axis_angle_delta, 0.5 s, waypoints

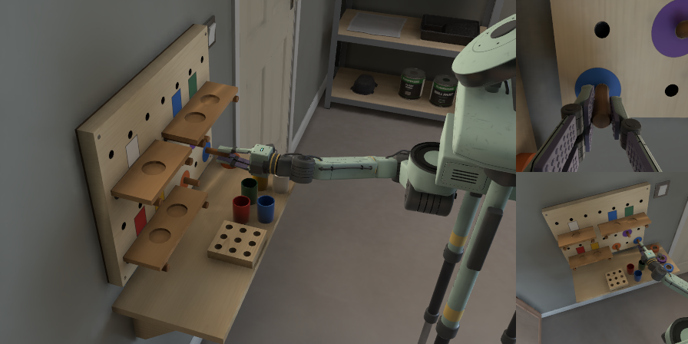R 823 -117 140, 100 0 -1, 1 0 100, 17. Base. Camera 311 1156 1100, 24 -76 -60, -95 -31 2

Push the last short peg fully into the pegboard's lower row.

position: 3.2 0.1 -0.1; gripper: 0.0
base: 0.0 0.0 0.0
